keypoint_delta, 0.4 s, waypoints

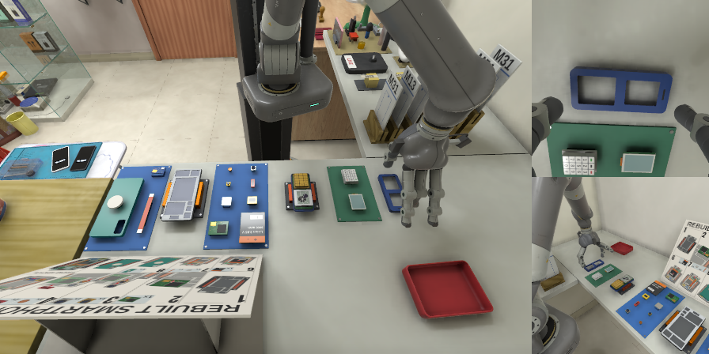R 334 529 368, 1 100 -3, 2 -3 -100, 116, tips 0 -72 176, 30 124 157, 0 68 178, -30 124 157. Base. Camera 586, -3 80 60, 100 4 0

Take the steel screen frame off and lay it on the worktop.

R465482495480499472520502530t500510499i500500500m500481499r500500500 B500500500
